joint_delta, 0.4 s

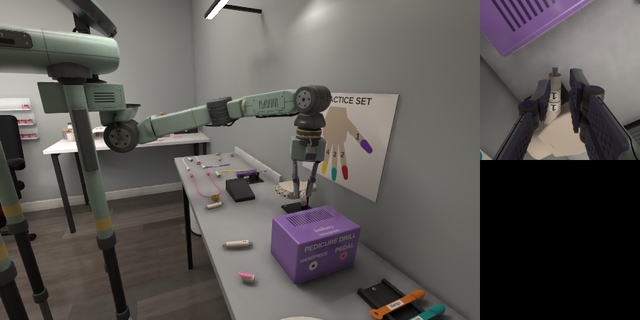R joints 26 104 88 62 79 98 48, 567 -537 130, 0 1 -100, -68 73 0, 21. Torso joints 618. Base. Camera 77 -890 397, 58 76 -30, 80 -60 1

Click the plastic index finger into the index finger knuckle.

R338527470704454486157510 B500500500
